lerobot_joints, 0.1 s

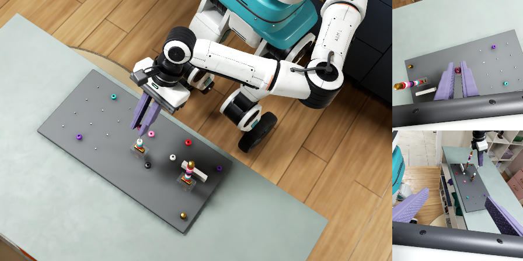R joints 81 90 -46 103 -36 88 -54, 365 -299 387, 21 80 -57, 98 -18 10, 128. L joints 100 25 -92 87 -105 82 65, 607 106 195, 44 2 -90, 4 -100 0, 14. Torso joints 352. Camera 961 460 1344, -35 -20 -91, -69 72 11
{"right_j1.pos": 80.5, "right_j2.pos": 90.1, "right_j3.pos": -46.4, "right_j4.pos": 102.9, "right_j5.pos": -36.0, "right_j6.pos": 88.2, "right_j7.pos": -53.6, "right_grip.pos": 100, "left_j1.pos": 100.2, "left_j2.pos": 25.5, "left_j3.pos": -91.7, "left_j4.pos": 87.1, "left_j5.pos": -104.6, "left_j6.pos": 81.6, "left_j7.pos": 65.0, "left_grip.pos": 11, "t1.pos": 352.4}

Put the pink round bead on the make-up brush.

{"right_j1.pos": 80.5, "right_j2.pos": 90.0, "right_j3.pos": -46.4, "right_j4.pos": 102.9, "right_j5.pos": -36.0, "right_j6.pos": 88.2, "right_j7.pos": -53.6, "right_grip.pos": 100, "left_j1.pos": 99.9, "left_j2.pos": 25.5, "left_j3.pos": -91.9, "left_j4.pos": 87.1, "left_j5.pos": -105.0, "left_j6.pos": 81.3, "left_j7.pos": 65.1, "left_grip.pos": 0, "t1.pos": 352.4}
